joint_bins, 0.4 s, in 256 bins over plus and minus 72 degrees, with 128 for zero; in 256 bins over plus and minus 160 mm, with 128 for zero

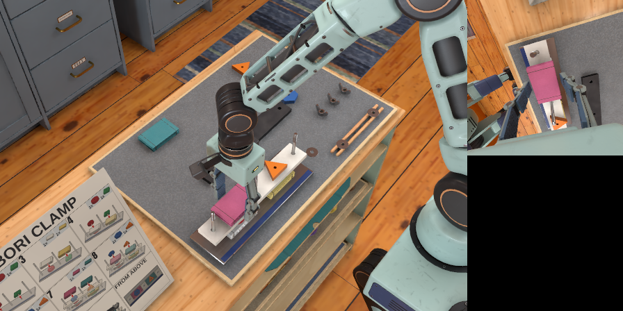R joints 9 28 39 119 -27 41 -43, 409 170 109, 0 0 -100, 100 0 0, 70. Torso joints 310. Base. Camera -1 648 1064, 40 -47 -79, -75 -66 0

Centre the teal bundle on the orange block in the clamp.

130 125 130 127 131 131 125 129 128 128 128 128
